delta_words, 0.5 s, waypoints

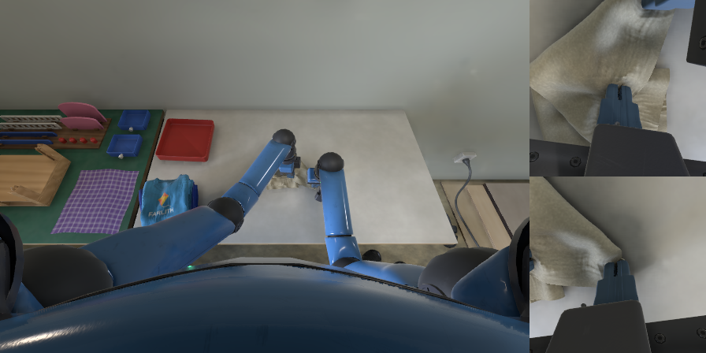R 206 798 391, 1 98 18, 100 0 -4, 2. L 109 795 432, 20 98 -4, -22 1 -98, 2. Base. Camera 813, 0 88 47, 100 0 0

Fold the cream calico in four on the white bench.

R left 15 up 14 near 9 tipnear 2 cw 7 tipleft 11 open 1 L left 16 up 16 away 2 tipaway 6 cw 8 tipright 7 open 1 B500500500
